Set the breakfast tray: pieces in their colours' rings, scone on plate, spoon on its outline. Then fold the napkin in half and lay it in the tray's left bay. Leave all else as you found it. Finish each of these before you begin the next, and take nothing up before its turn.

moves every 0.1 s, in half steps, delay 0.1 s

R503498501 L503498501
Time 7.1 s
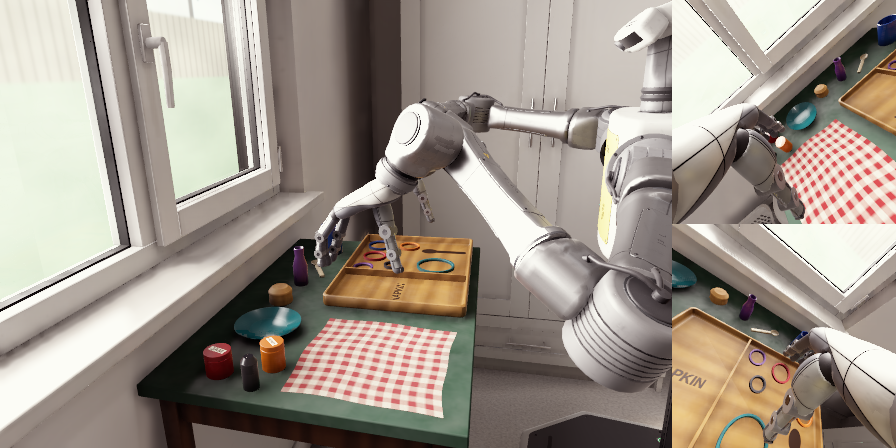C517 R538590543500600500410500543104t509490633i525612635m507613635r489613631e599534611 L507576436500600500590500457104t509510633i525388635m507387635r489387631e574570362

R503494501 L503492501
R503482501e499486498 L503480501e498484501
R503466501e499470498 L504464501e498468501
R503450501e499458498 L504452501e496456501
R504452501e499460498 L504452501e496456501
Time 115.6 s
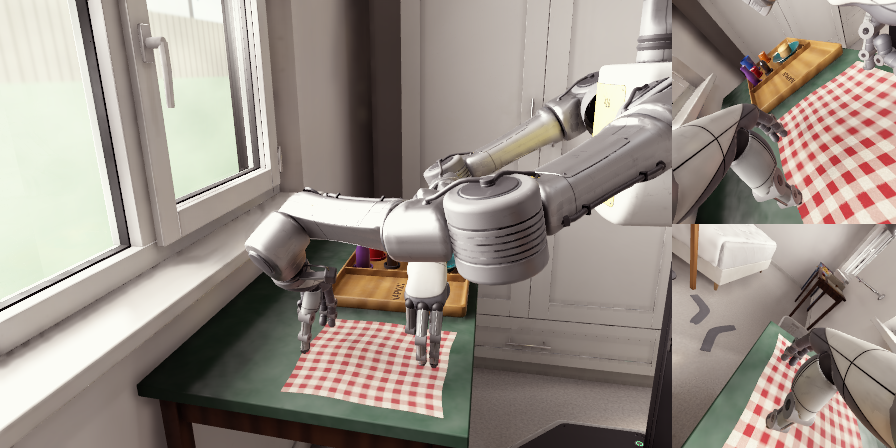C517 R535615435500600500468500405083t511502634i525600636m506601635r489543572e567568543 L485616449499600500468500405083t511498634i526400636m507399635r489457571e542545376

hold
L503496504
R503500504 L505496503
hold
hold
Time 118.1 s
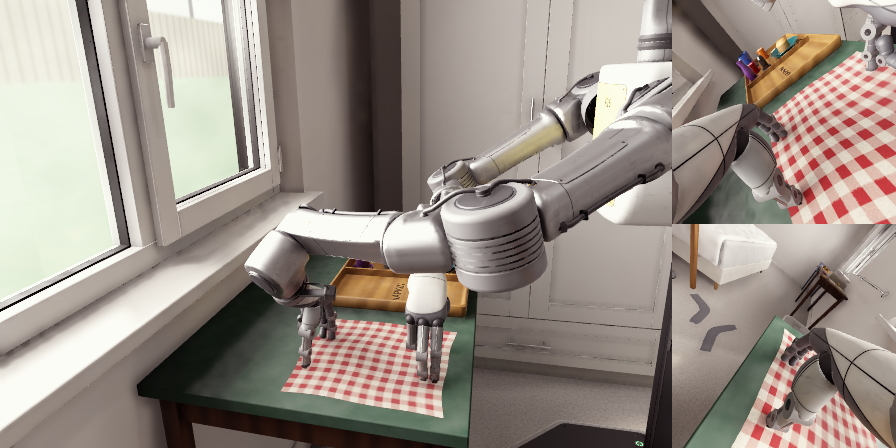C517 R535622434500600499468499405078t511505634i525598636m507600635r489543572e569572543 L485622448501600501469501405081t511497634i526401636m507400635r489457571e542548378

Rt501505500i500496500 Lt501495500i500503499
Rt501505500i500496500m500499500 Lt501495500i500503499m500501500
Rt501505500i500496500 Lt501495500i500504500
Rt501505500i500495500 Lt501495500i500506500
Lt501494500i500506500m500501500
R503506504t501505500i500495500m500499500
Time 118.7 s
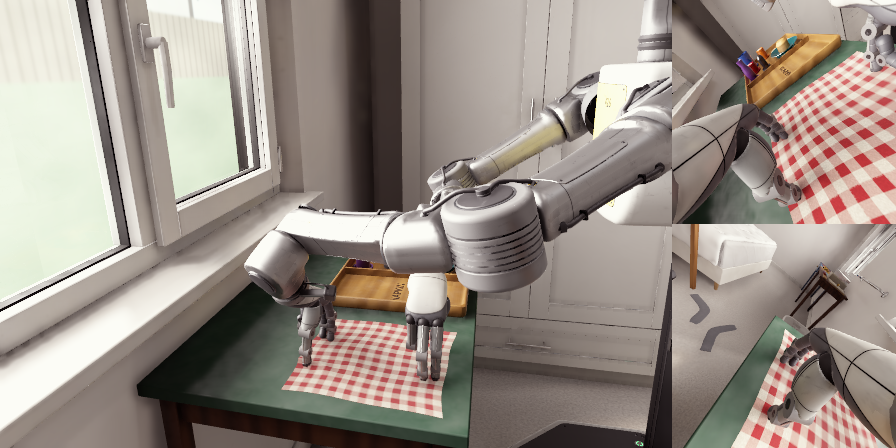C517 R535622434500600499468499405070t512511634i525594635m507600635r489543572e569572543 L485622448501600501469501405074t511494634i526407635m507400635r489457571e542548378

Rt501505500i500495500 L504506499t501494500i500506500
hold
Lt501494500
Ri500499500 L502504500i500501500
hold
R502506502 Lt501494500
Rt500501500 L504506499
Rt501514499i500493500m500492500r500500498
Rt502527496i499486499m500486499r500500497 L504504499t501494501
Rt503536493i499481499m500481499r500500497
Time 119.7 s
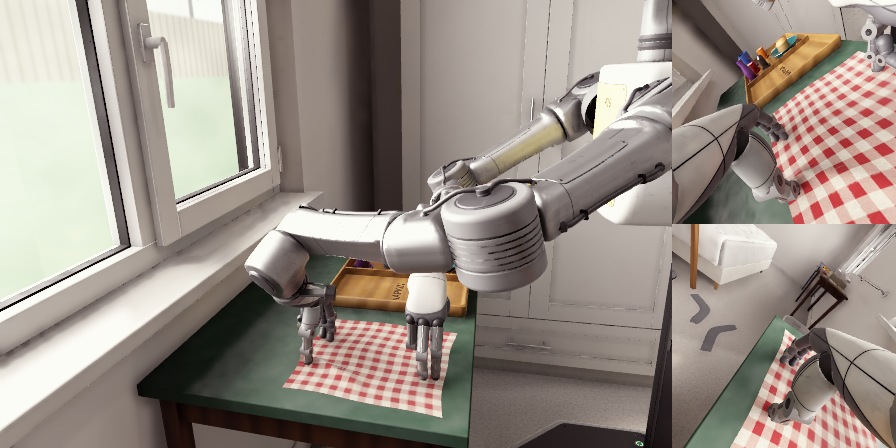C517 R535622434500600499468500405055t514521633i525591635m507594634r489544570e569572542 L485622448500600500469500405069t512489634i526408635m507399635r489457571e542548378

Rt502530492i499479498m500483498r500500497 Li500501500
Rt501519494i499477497m500486498r500500497 Lt501496500
Rt499512496i499478496m500488497r500500497 Lm500501501
R502498502500500500500t496478508i501504501m500504503r500500504 L502498502500500500500t500501500
Rt496478509i501511502m500504503 Lt500497499i500503500m500503500r500500499
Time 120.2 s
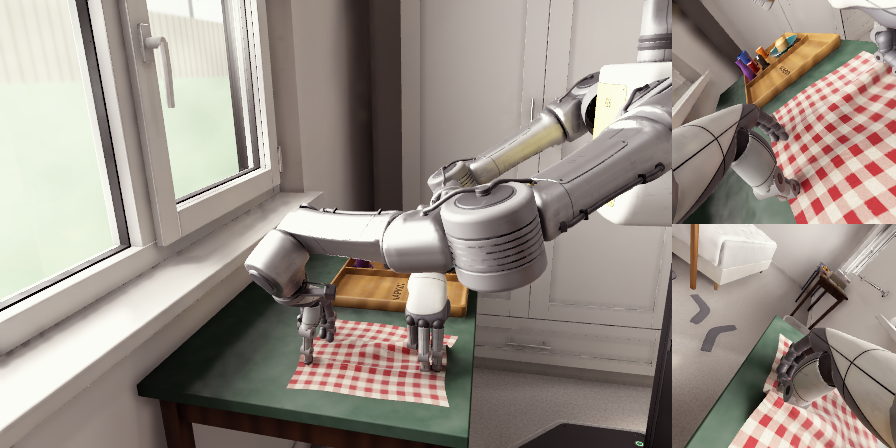C517 R535623434501600499468499405006t519549628i525569633m507573632r489543567e569572543 L485622448500600500469500405067t512487634i526409635m507400635r489457571e542548378

Rt497486507m500501503 Lt500497499r500500497
Rt500500502m500496501 Lt500497500i500503500m499503500
Rt500503500m500496500 Lt500497500i500503500m499504500r500500497
Rt501505500m500495500 Lt500496500i500503500m500504500r500499498
Rm500495500 Lt501483498i499509500m500511500r500499498
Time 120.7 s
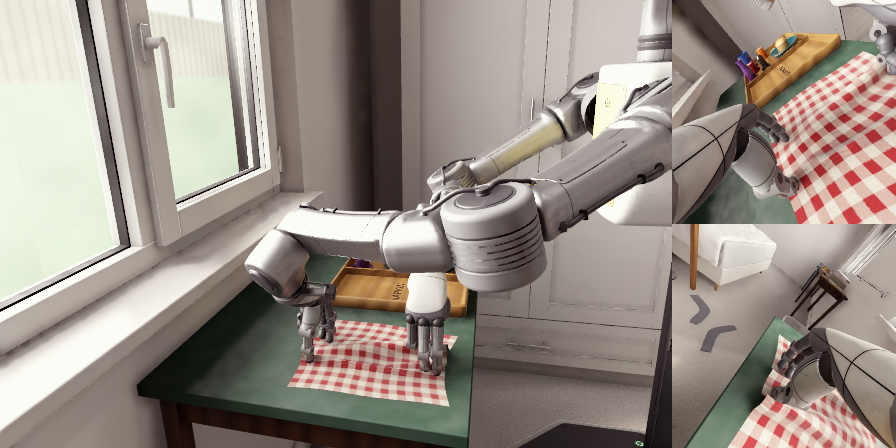C517 R535622434500600499468499405025t516536634i526581635m507573635r489544571e569572543 L485622448500600500469500405058t513483634i526414635m507404635r489456567e542548378

Rm500495500 Lt502470493i499516498m500516498r500499498
Rt500501499m500495500 Lt503469491i499518497m500518497r500500497
Rt499492499i500491500m500503500 Lt501479493i499513497m500513497
Rt498488499i500493500m500507500 Lt497501501i500499500m500502500r500500501
Rt498488499m500508500 Lt494525508i501484503m500491503r500501505
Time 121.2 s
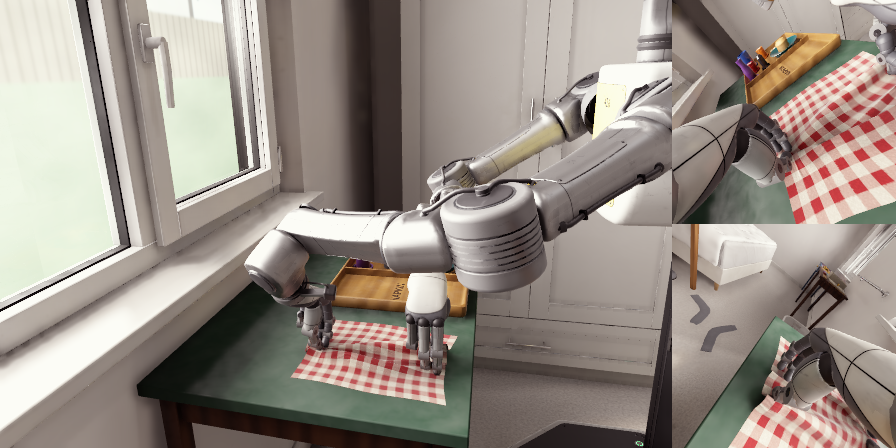C517 R535622434501600499468499405025t515532634i526576635m507571635r489544571e569572542 L485622448500600500469500405007t519451627i524433632m507424632r490456564e542548378

Rt498490500m500504500 Lt493537507i501477503m500486503r500501506
Rt499494500 Lt495531504m500489502r500501505
R502502502t500501500m500499500 Lt496524500
R502504502t501509499i499496499m500496499r500500499 Lt498515499
R502506502t501517497i499493498m500493498r500500497 Lt498512499
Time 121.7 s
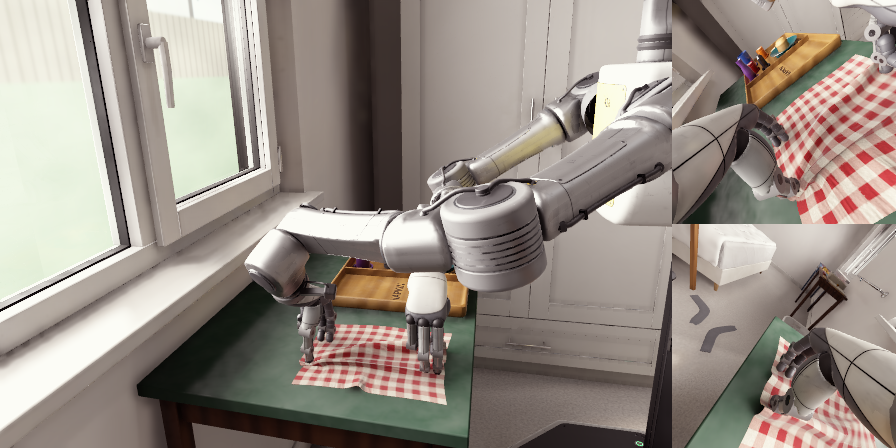C517 R535622434500600499468499405034t514524634i526575635m507573635r489544571e569572543 L485622448500600500469500405065t512491633i525410635m507410635r490457571e542548378

Rt502524495i499489498m500491497 Lm500498500
R502504500t502521495i499493499r500500497 L500502500t500496501i500502500m500502500
Rt500511498r500500497 L502504500t501485501i500505500m500505500r500499498
Rt497485504i501508502m500509503r500500504 Lt502476499i500510499m500510498r500500497
R502504502i502511502 L502504502t502473497i499511499m499512498r500500497
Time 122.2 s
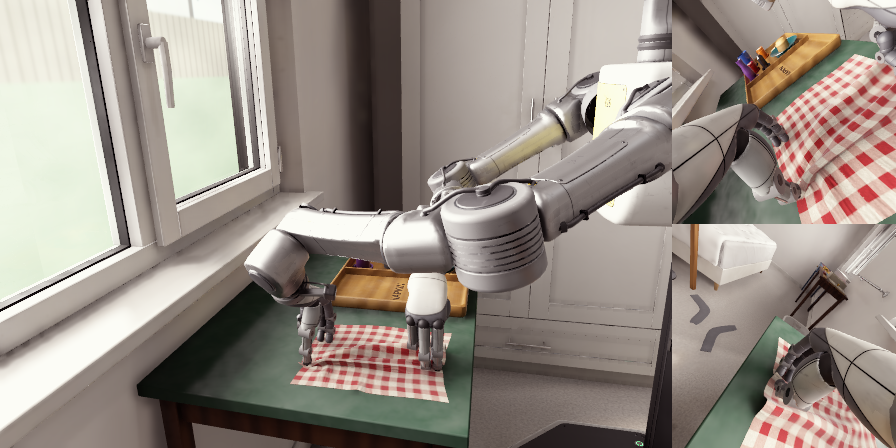C517 R535623434500600499468499405010t517540631i524566634m507567633r489543567e569572542 L485622448500600500469500405055t513486634i525415635m507415635r490456569e542548378

Rt498487503i502512503r500500504 Lt501481497i500508499m500509498r500500497
Rt498488502i502511502m500505501 Lt500492499i500507500m500506500r500500497
Rt498488502i501510502m500505501 Lt499501501m500504501r500500497
Rt498488502m500504501 L502504498t498504501r500500497
Rt498488502i501509501 Lt499504501r500499497
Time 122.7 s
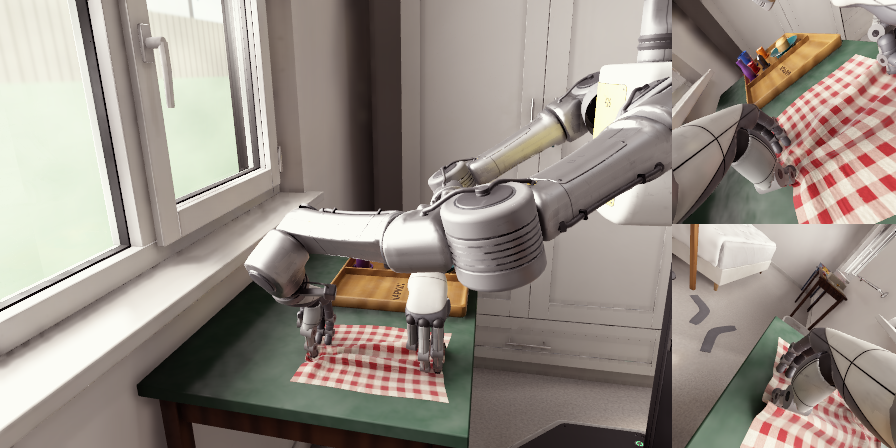C517 R536622434500600499468499405027t515531633i525574635m507575635r489544571e569572542 L485622448500600500469501405031t515471633i525421635m507425634r490456565e542548378

R500506502t498488502i501508501m500502501 Lt499503501m500501501r500499499
Rt498488502 Lt499503501m500500501r500499501
Rt499496501i500501500m500499500 L502506498t499499500i500506500m500502500r500500503
R501504504t500502501i500495500m500495500 Lt500488497i499511498m500507498r500500502
Rt500503500 Lt502476493i499517497m500513496r499500500
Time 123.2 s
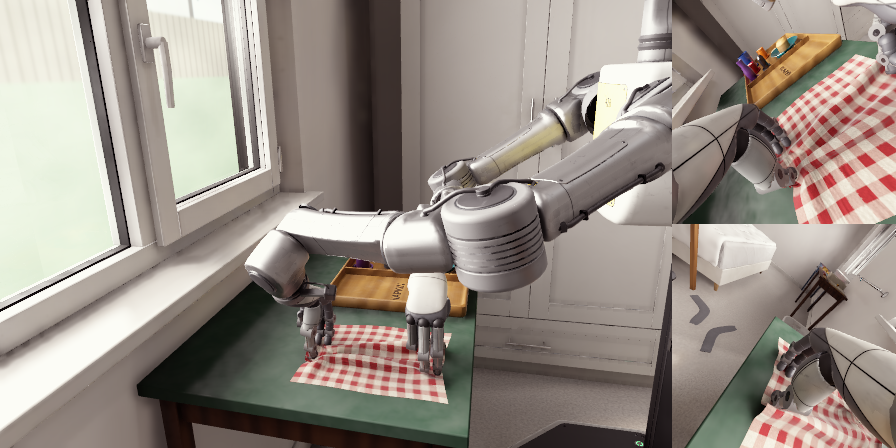C517 R535622434500600499468499405029t515530634i526577636m507574635r489544571e569572542 L485622448500600501469501405028t515469633i525422635m506428634r490456565e542548378

R500506502t501503500i500494500m500495500 L502504498t502473490i498520495m500514495r500499497
Rt501504500i500494500m500495500 Lt501481492i498518495m499511496
Rt500499500i500493500m500495500 L502502500t500489496i499512497m499508498r500499497
R502504502i500492499m500495500 L502502500t500489496i499512497m500508498
Ri499496499m500495500 Lt500487495i499513496m500509497r500499498
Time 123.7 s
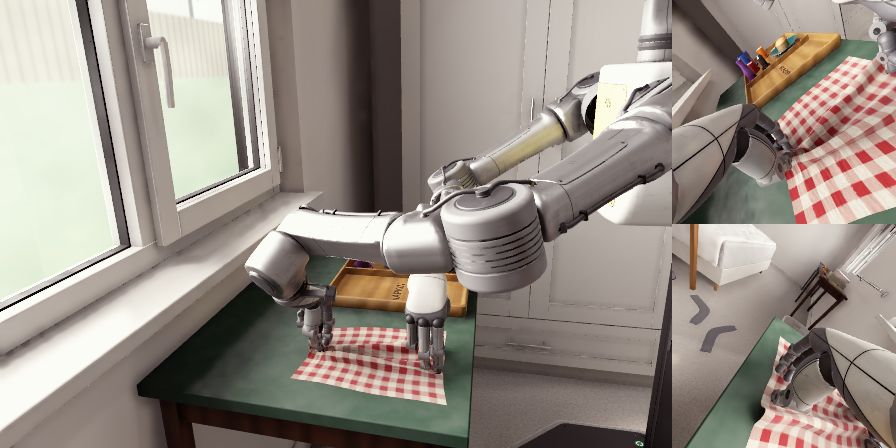C517 R535622434500600499468499405022t515530634i526571637m507566635r489544571e569572542 L485623448500600500469500405000t519451628i525436634m506439632r489454562e542548378

Rm500495500 L502504498t500485494i498514496m500511496
Rm500495500 Lt500484494m499512495
Rm500495500 Lt501484493i498515495m499513494
R500506502m500495500 Lt501482492i498516494m500514493
Rm500494500 L502504498t501482491i497517494m500512494
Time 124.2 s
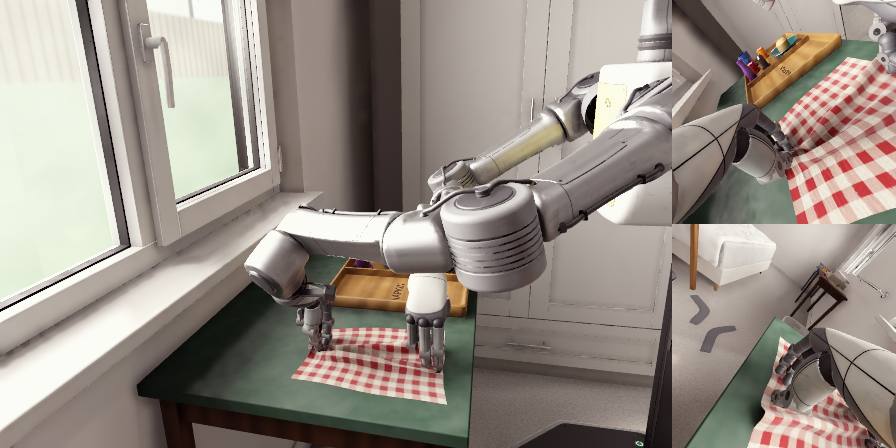C517 R535622434500600499468499405018t515530634i525569636m507560636r489544571e569572542 L485622448500600500469501405000t519451629i525437634m505441633r489453560e542548378

R503506504t501509498i500495499m500496498r500500499 Lt501482491
Rt502522494i499489497m499490495r500500497 Lt501481491m499512494
R503504504t503532488i498484494m498485491 L502504498t501481491i497517494
Rt503528488i498485494m499487493r500500497 Lt501481491m500511495
R502502502t501517492i498490496r500500497 L502502500t501480490i497518493m499512494
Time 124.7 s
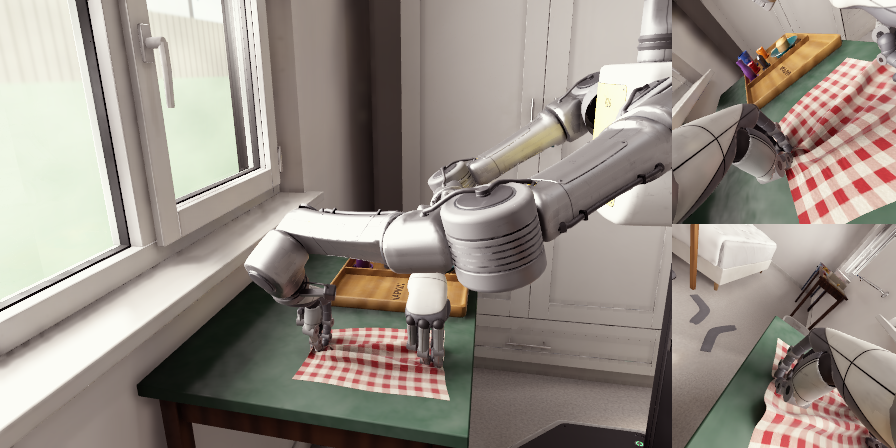C517 R535623434500600499468499405000t519550629i525560633m505545629r489544568e569572542 L485622448501600500469500405000t519451630i525438635m506443633r489453560e542548378

Rt500515493m501497499r500500497 Lt502479490
Rt501516492i498488496m500497499r500500497 Lt502479490
Rt501516492r500501497 Lt502479490
Rt501517492i498487496m500496499r500501497 Lt502479490
Rt501518491i497486495m499495498r500501497 Lt502479490
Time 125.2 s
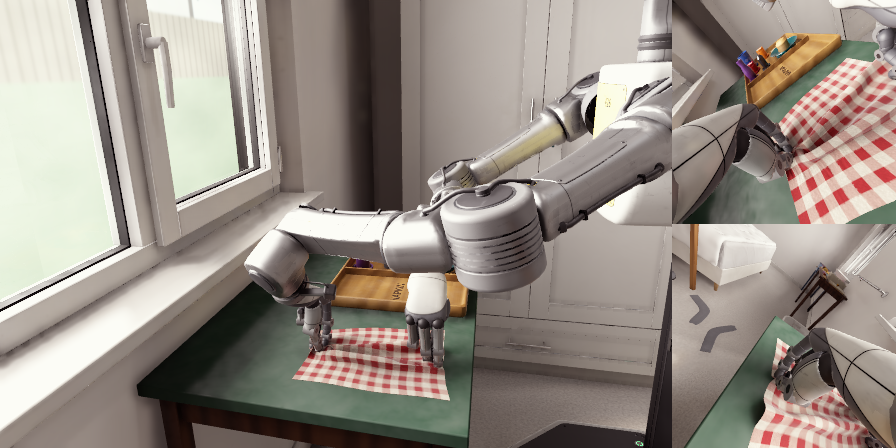C517 R535623434500600499468499405000t519550629i525559634m506543629r489544563e569572542 L485622448500600500469500405000t519451630i525438635m505445633r489453560e542548378

R502502502t501517492i498487495m500496498 L502502500t501481491m501510495
R502498502t501515493i498488496m500497499r500501498 L502498500t501484493i498516494m501509496
R500490502500498500500t500513494i498489496m500499500 L504490499498498500500t501486494i498515495m501508496
R502480500500496502500t500509496i498491497r500502499 L504480499t501487495
R502470502502496502500t499507497m500500501 L506470501500496502500t501487495m500508496
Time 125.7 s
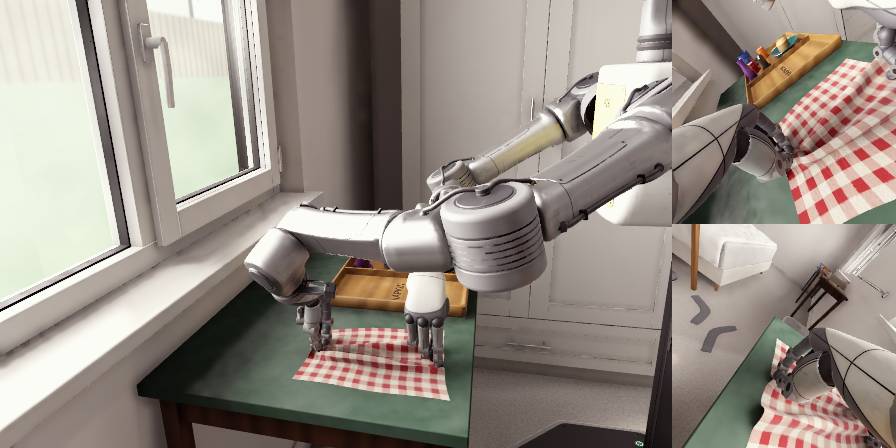C517 R535621434500600499470499405000t519553629i525559635m505541629r489546560e568571543 L485621448500600499470500405000t518452631i525439636m506444634r489453560e542547377

R502468502t499507498i498491497 L506466501t500488495i498513495m499507496
R500478500500498500500t499507498 L504478499t500488495
Rt500507497i498490496m500504500 Lt500488495m500507496
R500498502t500507497i498489496 Lt500488496
Rt499505498i498490497m500504501 Lt500489496i497512496
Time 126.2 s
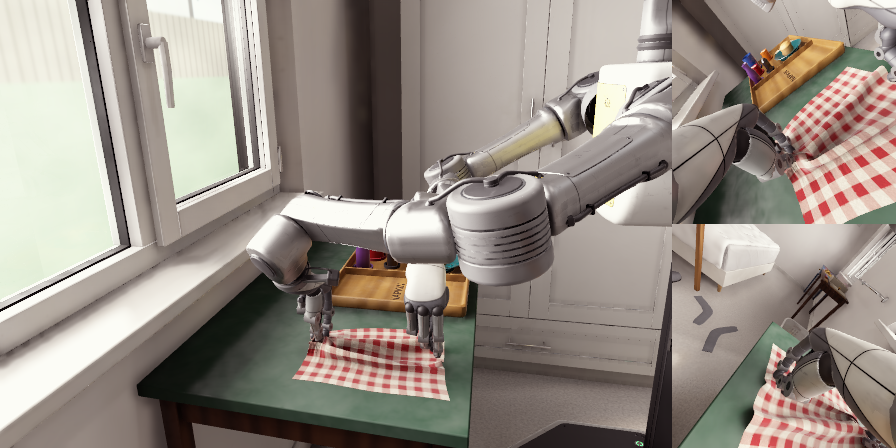C517 R535617434500600500471500404000t519553630i526560635m505543629r489547560e567568543 L485616448500600500471500404000t518452631i526439636m506444634r489453560e543545375

Rt499496501i498495498m501507503r500501498 Lt500489496
Rt498490503i499499500m501509505r500500499 Lt500488495
Rr500499502 Lt501488495i497512495m499508496
Rr500498504 Lt501488495
Rr500498504 Lt501488495
